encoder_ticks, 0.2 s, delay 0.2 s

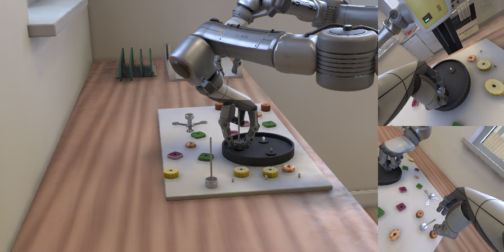R joints 42 80 -28 121 77 -69 27, 608 -361 141, 0 0 -100, 92 39 -1, 32, tips 15 27 134, 26 75 135, 7 75 135, -11 44 72. L joints 89 17 -70 55 123 -102 -105, 631 -40 43, 1 0 -100, 96 27 1, 17, tips 16 -33 134, 25 -66 135, 7 -68 136, -11 -47 60. Torso joints 629. Base. Camera 825 1085 473, -7 -94 -32, -100 8 -3
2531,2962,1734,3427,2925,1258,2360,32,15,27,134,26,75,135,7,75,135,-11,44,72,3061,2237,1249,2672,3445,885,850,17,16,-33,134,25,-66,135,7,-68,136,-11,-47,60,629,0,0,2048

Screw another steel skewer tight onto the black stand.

2532,2962,1734,3427,2927,1257,2360,32,14,26,134,26,75,135,7,75,135,-11,44,72,3062,2262,1235,2701,3471,938,919,20,15,-32,133,26,-68,135,7,-69,136,-11,-47,60,628,0,0,2048
